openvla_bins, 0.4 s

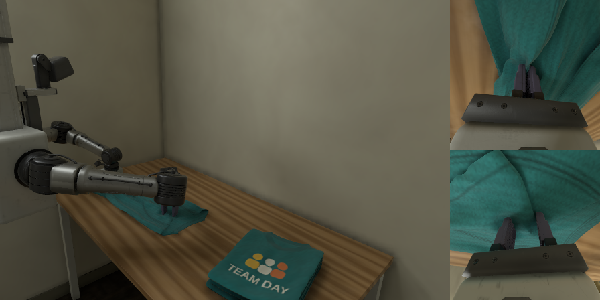R -246 276 1364, -3 95 30, 96 11 -26, 40. L -582 187 1563, -16 91 39, 64 -21 74, 4. Base. Camera 690, 3 -96 -29

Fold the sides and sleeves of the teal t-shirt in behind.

128 128 128 128 128 128 109 124 116 116 132 127 133 12 128 128 128
